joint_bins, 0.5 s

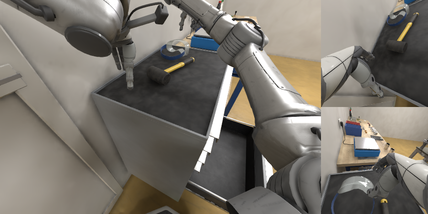R joints 91 46 -54 54 42 -101 100, 846 -406 754, 34 7 -94, 21 -98 1, 64, tips 12 10 134, 25 91 135, 7 91 135, -11 91 131. L joints 150 42 -111 127 97 -56 108, 500 -43 708, 0 0 -100, -100 0 0, 104, tips 9 10 133, 25 -112 135, 6 -113 135, -11 -113 131. Torso joints 566. Camera 134 -27 904, 69 -22 -69, -30 -95 0

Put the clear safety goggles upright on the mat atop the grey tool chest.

125 139 139 160 129 105 135 159 128 128 128 128 128 128 128 128 128 128 128 128 128 128 128 128 128 128 128 255 128 128 128 128 128 128 128 128 128 128 128 128 128
